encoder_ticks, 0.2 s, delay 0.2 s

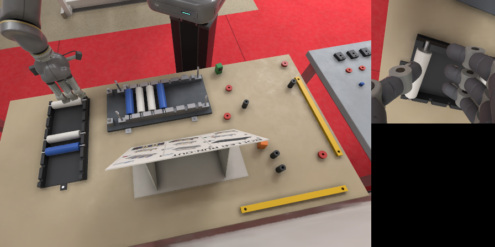R joints 5 43 -25 105 21 42 -113, 566 -222 963, 6 1 -100, 62 79 4, 31, tips 0 -28 176, 30 26 178, 0 26 178, -30 26 178. Torso joints 881. Base. Camera 778 403 1594, -38 -22 -90, -44 90 -3
2103,2535,1764,3242,2292,2526,768,31,0,-28,176,30,26,178,0,26,178,-30,26,178,881,0,0,2048

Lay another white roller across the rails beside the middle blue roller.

2160,2632,1744,3097,2303,2628,855,31,0,-28,176,30,25,178,0,26,178,-30,26,178,881,0,0,2048
